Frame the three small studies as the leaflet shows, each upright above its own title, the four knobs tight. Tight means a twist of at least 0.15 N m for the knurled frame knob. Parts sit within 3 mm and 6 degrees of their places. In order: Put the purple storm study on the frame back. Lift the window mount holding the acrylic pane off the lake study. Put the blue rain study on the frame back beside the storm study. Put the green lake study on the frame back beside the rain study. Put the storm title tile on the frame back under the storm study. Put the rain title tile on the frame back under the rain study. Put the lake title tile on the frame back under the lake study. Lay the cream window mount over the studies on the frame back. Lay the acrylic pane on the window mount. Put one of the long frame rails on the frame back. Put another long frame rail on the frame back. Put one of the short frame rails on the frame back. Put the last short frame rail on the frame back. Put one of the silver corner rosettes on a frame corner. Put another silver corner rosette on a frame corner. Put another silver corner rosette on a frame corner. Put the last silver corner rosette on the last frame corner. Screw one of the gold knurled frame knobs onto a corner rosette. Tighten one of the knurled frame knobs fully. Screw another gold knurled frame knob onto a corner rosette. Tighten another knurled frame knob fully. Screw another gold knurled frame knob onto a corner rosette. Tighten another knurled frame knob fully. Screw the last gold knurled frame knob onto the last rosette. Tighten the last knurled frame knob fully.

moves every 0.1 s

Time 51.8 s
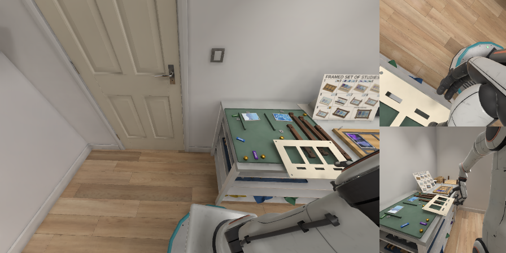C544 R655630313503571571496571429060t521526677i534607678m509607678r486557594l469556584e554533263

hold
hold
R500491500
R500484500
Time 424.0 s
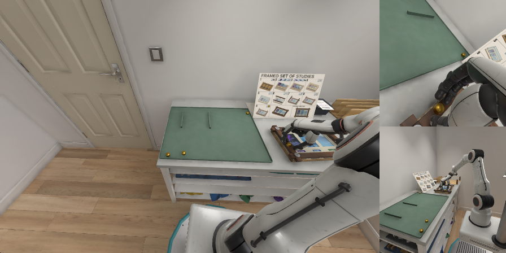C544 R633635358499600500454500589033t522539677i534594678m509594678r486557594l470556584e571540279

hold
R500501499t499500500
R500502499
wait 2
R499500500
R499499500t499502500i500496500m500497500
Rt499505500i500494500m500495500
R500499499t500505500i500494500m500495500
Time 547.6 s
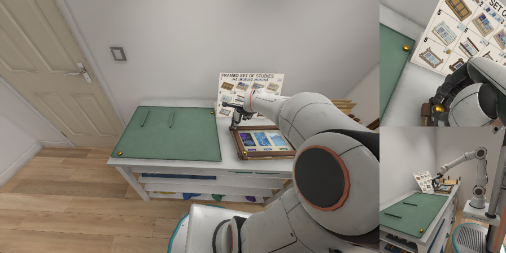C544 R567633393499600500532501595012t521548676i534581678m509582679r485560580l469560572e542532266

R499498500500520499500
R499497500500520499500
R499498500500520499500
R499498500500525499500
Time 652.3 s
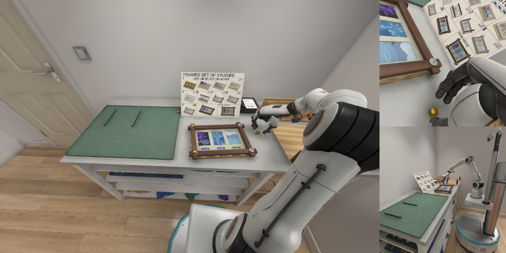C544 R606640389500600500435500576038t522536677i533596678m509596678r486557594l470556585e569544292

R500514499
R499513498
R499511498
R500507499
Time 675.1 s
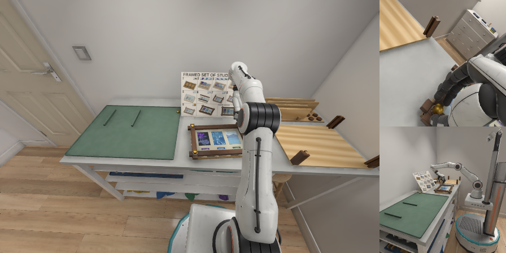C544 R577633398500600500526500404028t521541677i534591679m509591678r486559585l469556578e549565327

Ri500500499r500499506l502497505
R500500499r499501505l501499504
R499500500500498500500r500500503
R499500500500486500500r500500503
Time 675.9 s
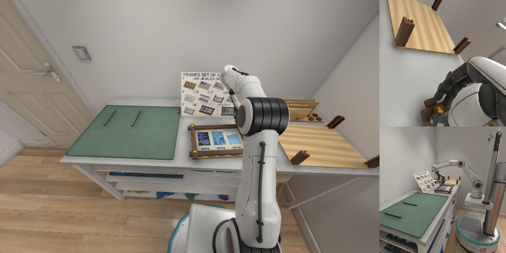C544 R577633398500600500575500434027t521542677i534590678m509591678r486557594l470556584e544555317

R499497499501454500500
R499497499501453500500
R499498499501452500500
R499498499501452500500
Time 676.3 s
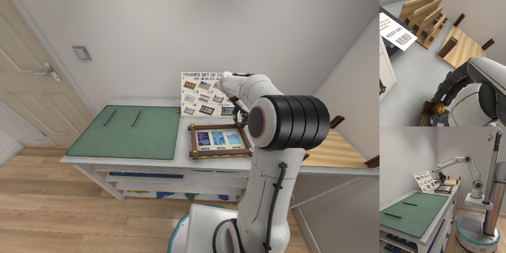C544 R577633398500600499600500499027t521542677i534590678m509591678r486557594l470556584e541541298

R500498498501453500500
R500498498501455500500
R500498498501458501500
R500498498502461501500
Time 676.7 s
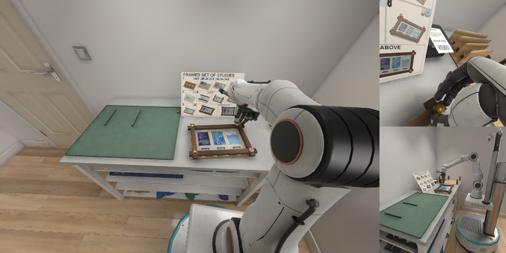C544 R576633398500600498579501561027t521542677i534590678m509591678r486557594l470556584e542535281

R500498498502468501500
R500499498502476501500
R501499498501479501500
R502499498501479501500
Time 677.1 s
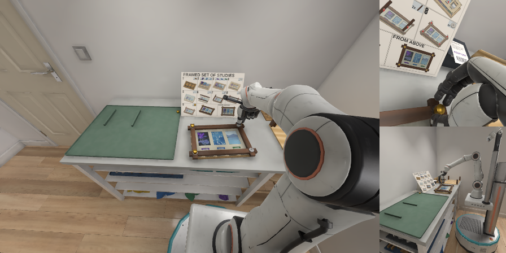C544 R576633398500600499551501586027t521542677i534590678m509591678r486557594l470556584e543533274

R502499499501479501500
R501499499501480501500
R501499499501481501500
R501499499501481501500
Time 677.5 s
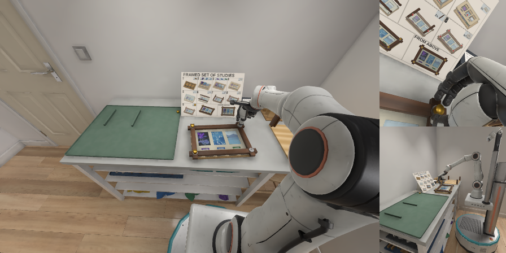C544 R576633398501600499523501597027t521542677i534590678m509591678r486557594l470556584e545533273

R501499499501481501500
R501499499500480501500
R501500499500479501500
R501500499500477501500
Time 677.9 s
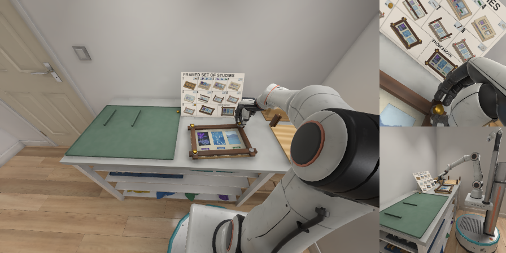C544 R576633398501600499492501600027t521542677i534590678m509591678r486557594l470556584e547534276

R500500499500475502500
R500499499500474502500
R501499499500472502500
R501500499500467501500
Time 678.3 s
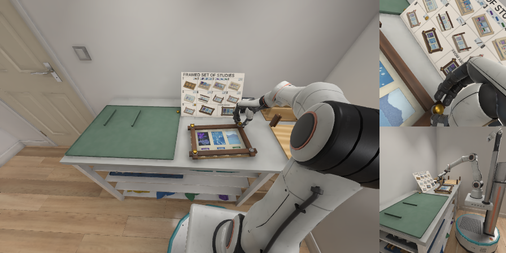C544 R576633398501600500458501591027t521542677i534590678m509591678r486557594l470556584e552536283

R501500500500462501500
R500500500499459502500
R500500499498455502500
R501501499498453502500
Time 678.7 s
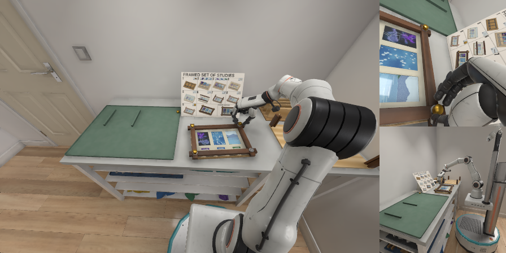C544 R576633398501600501409501541027t521542677i534590678m509591678r486557594l470556584e561544298

R501500499498454502500
R500500499498457501500
R499500500498468501500
R499500500497485501500
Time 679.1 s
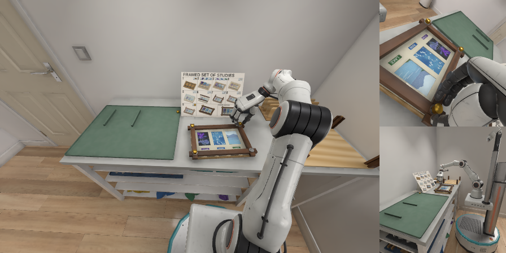C544 R577633398500600502401500488027t521542677i534590678m509591678r486557594l470556584e566556313

hold
R499500499498500500500
hold
R500500499500500500500t500506500i500496500m500495500
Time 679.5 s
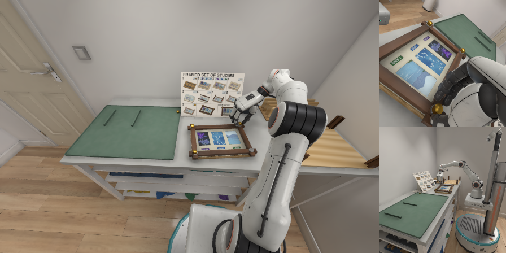C544 R576633398500600500401500487026t521543677i534590678m509590678r486557594l470556584e566558315

hold
Rt500506500i500496500m500495500
Rt500500499i500496500m500495500
Ri500496500m500495500
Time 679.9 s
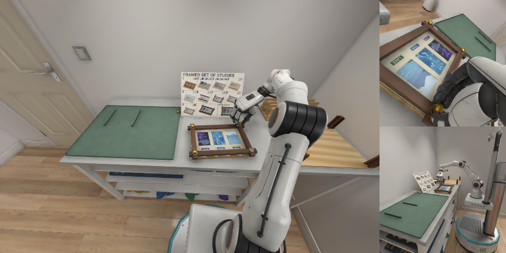C544 R577633398500600500401500487017t521546677i534585678m509584678r486557594l470556584e566558315

R499499499i500496500m500495500
Ri500495500m500495500
Ri500495500m500499500
Ri499500500m500499499
Rt501506499i499499499m500497498r500500499l501500499
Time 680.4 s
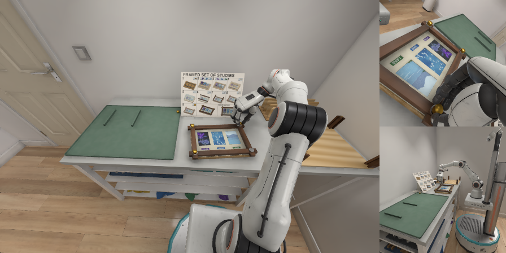C544 R576633398500600500401500487015t521544677i534581678m509580678r486557594l470556584e566558315

Rt501509498i499498499m500495498r500500496l501500496
Ri499497499
R500499499500509500500t501508498i499496499r500500496l501501496
R500499499500526500500r500500496l501501496
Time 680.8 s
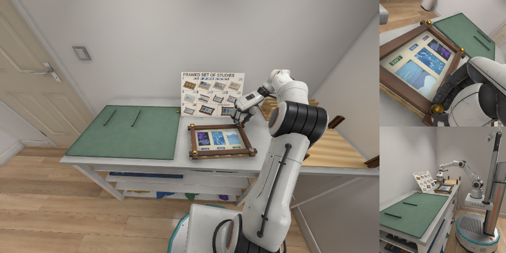C544 R576633398500600500401500489013t521546676i533581678m509579678r486557590l470556581e566557314

R500498499501539499500t501510498i499495499m500495498r500500496
R500498499501544499500t501511497i499495498r500501496l500501497
R500498498502547500500m500494497r500501496l500501497
R500498498502547500500r499501496l500501497
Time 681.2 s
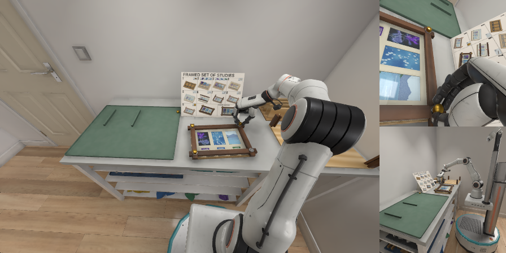C544 R576633398500600498415501553012t521546676i533580678m509579678r486558584l470558576e561545299

R500498498502544499500r499501496l500501497
R499498498502541498500
R499497498502535498500r500502498l500501498
R499497499502530499500
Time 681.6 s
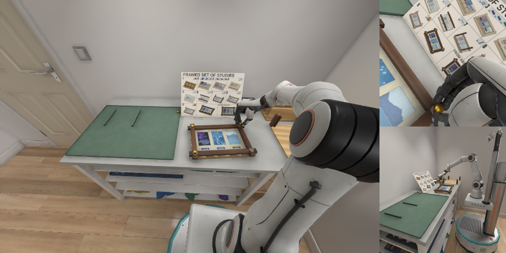C544 R577633398499600498455501589012t520546676i533581678m509580678r486559581l469559573e553537284

R499497499502527499500
R498497498501526498500r499502499
R498497499501524498500
R498497499501521499500
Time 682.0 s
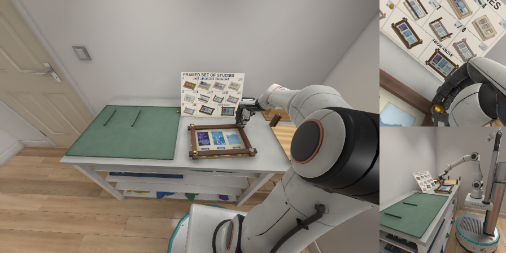C544 R577633398499600499498501600012t520546676i533581678m509580678r485561579l469559572e547534276

R498497499501520499500
R498497499500520499500
R498497499500520499500
R498497499500520499500
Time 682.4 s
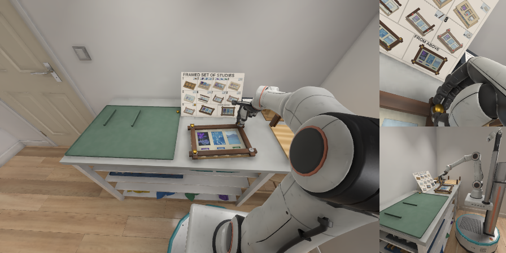C544 R577634398499600499524501597013t520546676i533581678m509580678r485561579l469559572e545533273

R497497500500520499500
R497497500500520499500
R498497500500521499500t504510497
R498497500500521499500
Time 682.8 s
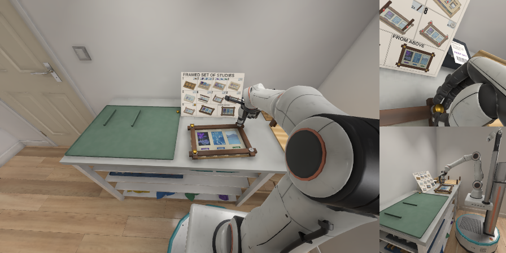C544 R577634398499600500556501583012t520547676i533581678m509581678r485561579l469559572e543533274

R498497500500522498500
R498497500500530498500
R498497500500539499500
R499497501500544499500
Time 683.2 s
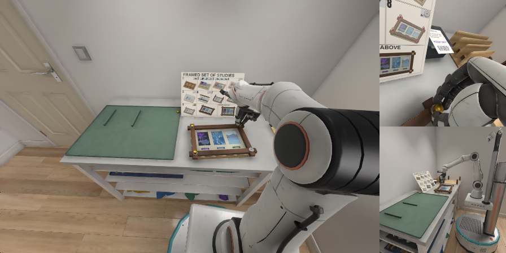C544 R577634398499600501587500550012t521547676i534582678m509581678r485561579l469559572e542535280

R499497501499546499500
R499497501499547499500
R500498500499548499500
R500498500499548499500
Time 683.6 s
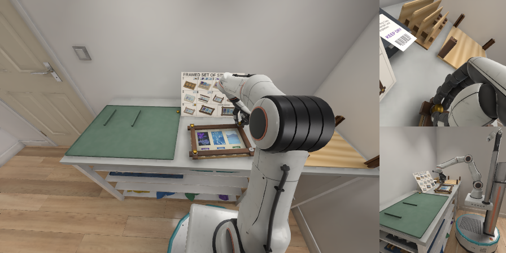C544 R577633398500600501598500481013t522547676i534581678m509580678r485561579l469559572e541542299

R500498500499547500500
R501498500499546500500
R501498500499544500500
R501499499499540501500
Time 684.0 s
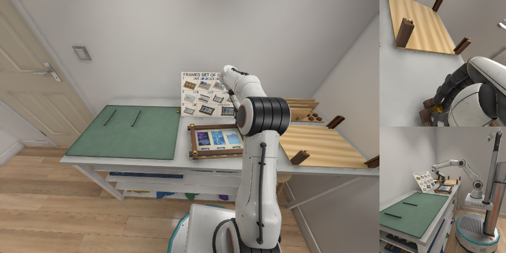C544 R576633398501600500564500423012t522547676i534581678m509580678r485561579l469559572e544555318

R501499499500537501500
R501499499500530500500
R501499499500517500500t501510498m499492497
hold
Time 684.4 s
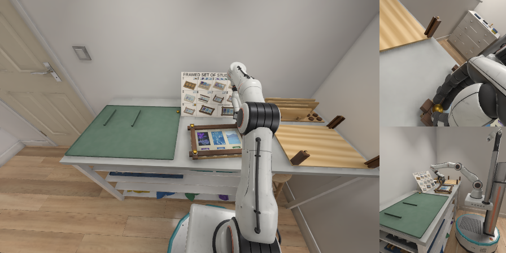C544 R576633398501600500527500404012t522547676i534581678m509580678r485561579l469559572e549565327

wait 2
Rt500506498i500497499m500496498
Rt500501500i500499500m500499500
Rt500499500i500501500m500501500
Rt500499500i500502500m500501500
Rt500498500i500503500m500502500
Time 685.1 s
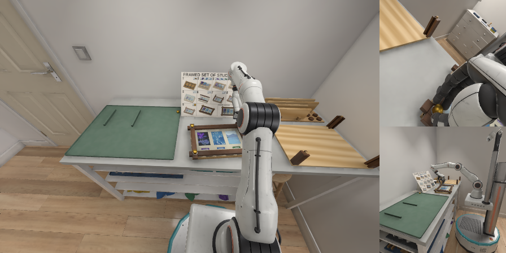C544 R576633398500600500527500404016t521544677i534582678m509581679r485561579l469559572e549565327

Rt500498500i500503500m500503500
Rt501495500i500507500m500509499r500498503l501498503
Rt500497500m500509499r501496505l500498505
Rt501500500m500506499r500497510l501496506
